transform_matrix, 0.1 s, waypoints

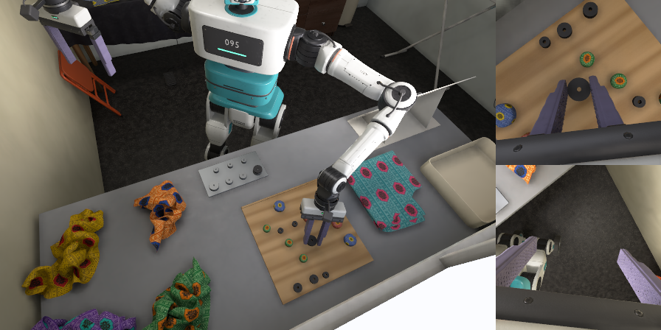R 385 -356 424, 0 0 -100, 0 -100 0, 128. L 535 444 64, 40 10 -91, 25 -97 0, 35. Base. Camera 858 283 954, -50 -14 -85, -34 94 5
right matrix: 1.000 -0.001 0.000 0.385 -0.001 -1.000 0.000 -0.356 0.000 0.000 -1.000 0.424; gripper: 0.128
left matrix: 0.883 0.246 0.399 0.535 0.224 -0.969 0.102 0.444 0.412 -0.001 -0.911 0.064; gripper: 0.035
base: 0.000 0.000 0.000

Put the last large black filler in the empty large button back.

left matrix: 0.877 0.288 0.384 0.522 0.265 -0.958 0.114 0.396 0.401 0.001 -0.916 0.064; gripper: 0.029
